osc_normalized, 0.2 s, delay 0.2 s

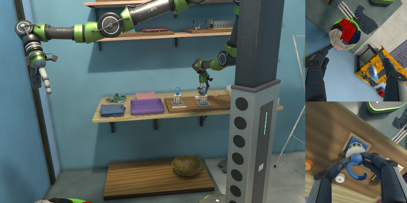R 513 -431 126, 0 2 -100, 2 100 2, 31, tips 0 -24 146, 12 23 147, -12 23 146. L 403 795 433, 0 0 -100, -100 0 0, 126, tips 0 75 145, 12 -74 147, -12 -74 147. Base. Camera -668 1106 676, 73 -62 -30, -66 -75 -4

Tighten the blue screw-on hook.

[0.002, -0.001, 0.004, -0.003, 0.007, 0.372, 0.72, 0.000, 0.013, 0.000, 0.000, -0.012, 0.000, 0.000, -0.006, 0.000, 0.000, 0.000, 0.000, 0.000, 0.000, 0.000, -1.00, 0.000, 0.000, 0.000, 0.000, 0.000, 0.000, 0.000, 0.000, 0.000, 0.000, 0.000, 0.000]
